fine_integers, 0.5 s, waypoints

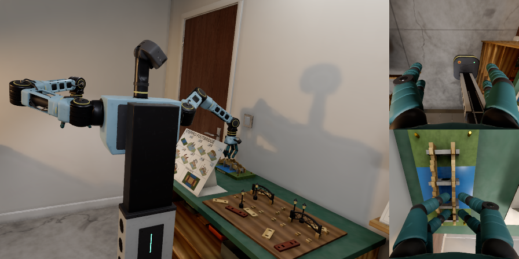R 244 -687 110, 0 -1 -100, -5 100 -1, 14, tips 18 -15 131, 19 15 131, -19 15 131, -19 -15 131. L 449 209 279, 0 0 -100, 0 -100 0, 112, tips 19 66 131, 19 -66 131, -19 -66 131, -19 66 131. Base. Camera -1062 388 567, 84 -51 -18, -50 -86 9
24402,-68691,10980,748,-31380,214,1352,1819,-1493,13086,1857,1479,13096,-1857,1464,13093,-1857,-1476,13107,44939,20889,27934,-31403,-20,17,11170,1856,6610,13104,1857,-6607,13105,-1857,-6607,13105,-1857,6613,13102,0,0,0

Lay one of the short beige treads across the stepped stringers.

23506,-68696,11793,470,-31445,173,2145,1819,-2097,13087,1857,2080,13096,-1857,2169,13093,-1857,-2078,13107,44957,20849,27934,-31401,-18,-3,11170,1856,6610,13104,1857,-6607,13105,-1857,-6607,13105,-1857,6613,13102,-9,-3,1
